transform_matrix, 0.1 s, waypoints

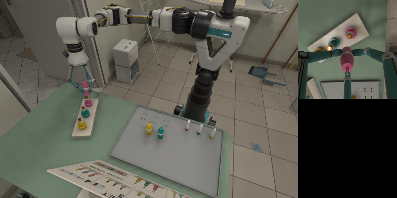R 553 -469 150, 12 8 -99, -87 49 -6, 21, tips 0 -19 198, 14 9 198, -13 8 198. Base. Camera 913 95 704, -60 -35 -72, -51 86 1
matrix: -0.482 -0.868 0.118 0.553 -0.867 0.492 0.082 -0.469 -0.129 -0.063 -0.990 0.150; gripper: 0.021; thumb: 0.000 -0.019 0.198; index: 0.014 0.009 0.198; middle: -0.013 0.008 0.198
base: 0.000 0.000 0.000

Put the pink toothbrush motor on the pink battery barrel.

matrix: -0.587 -0.810 0.017 0.553 -0.800 0.582 0.145 -0.501 -0.127 0.071 -0.989 0.127; gripper: 0.007; thumb: 0.000 0.002 0.190; index: -0.013 -0.008 0.185; middle: 0.015 -0.008 0.185
